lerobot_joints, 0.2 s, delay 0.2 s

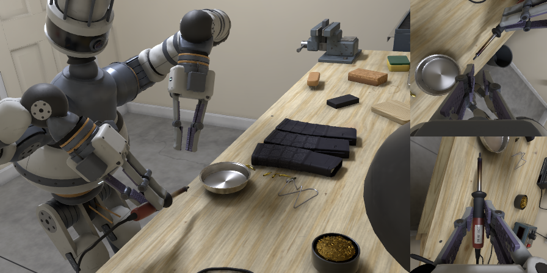R joints 154 74 69 118 -76 -70 112, 430 -264 93, 50 31 -81, 77 28 58, 20. L joints 136 10 91 80 -58 -73 29, 406 -105 124, 5 -46 -89, -68 -67 30, 16. Torso joints 402. Camera 853 -731 499, -48 76 -43, 86 50 -9
{"right_j1.pos": 153.8, "right_j2.pos": 74.3, "right_j3.pos": 69.1, "right_j4.pos": 117.5, "right_j5.pos": -76.1, "right_j6.pos": -70.2, "right_j7.pos": 112.2, "right_grip.pos": 17, "left_j1.pos": 136.1, "left_j2.pos": 10.0, "left_j3.pos": 90.6, "left_j4.pos": 79.6, "left_j5.pos": -58.0, "left_j6.pos": -73.2, "left_j7.pos": 29.5, "left_grip.pos": 13, "t1.pos": 401.6}

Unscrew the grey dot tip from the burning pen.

{"right_j1.pos": 147.5, "right_j2.pos": 67.9, "right_j3.pos": 70.2, "right_j4.pos": 108.6, "right_j5.pos": -61.2, "right_j6.pos": -64.3, "right_j7.pos": 110.7, "right_grip.pos": 0, "left_j1.pos": 132.1, "left_j2.pos": 19.2, "left_j3.pos": 98.1, "left_j4.pos": 82.9, "left_j5.pos": -60.1, "left_j6.pos": -77.0, "left_j7.pos": -11.2, "left_grip.pos": 13, "t1.pos": 400.3}
